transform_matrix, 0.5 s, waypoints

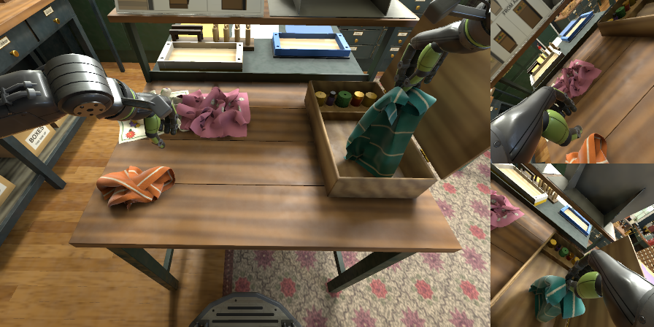R 518 -324 251, 1 0 -100, 100 -1 1, 0, tips 16 43 124, 22 55 125, 3 51 124, -13 49 122, -28 50 109. L 468 192 147, 1 0 -100, -96 27 -1, 29, tips 15 -25 124, 21 -69 125, 4 -69 125, -13 -69 122, -27 -71 109. Base. Head 0 52. Camera 98 13 521, 61 -1 -79, 0 -100 1
right matrix: 0.007 1.000 0.005 0.518 1.000 -0.007 -0.004 -0.324 -0.004 0.005 -1.000 0.251; gripper: 0.000; thumb: 0.016 0.043 0.124; index: 0.022 0.055 0.125; middle: 0.003 0.051 0.124; ring: -0.013 0.049 0.122; little: -0.028 0.050 0.109
left matrix: -0.272 -0.962 0.011 0.468 -0.962 0.272 0.003 0.192 -0.006 -0.010 -1.000 0.147; gripper: 0.029; thumb: 0.015 -0.025 0.124; index: 0.021 -0.069 0.125; middle: 0.004 -0.069 0.125; ring: -0.013 -0.069 0.122; little: -0.027 -0.071 0.109
base: 0.000 0.000 0.000
head: -0.001 0.907

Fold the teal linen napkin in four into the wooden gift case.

right matrix: 0.006 1.000 0.010 0.552 1.000 -0.006 -0.004 -0.324 -0.004 0.010 -1.000 0.230; thumb: 0.019 0.071 0.109; index: 0.020 0.039 0.118; middle: 0.005 0.045 0.121; ring: -0.012 0.049 0.121
left thumb: 0.015 -0.024 0.124; index: 0.021 -0.069 0.126; middle: 0.004 -0.068 0.125; ring: -0.012 -0.068 0.122
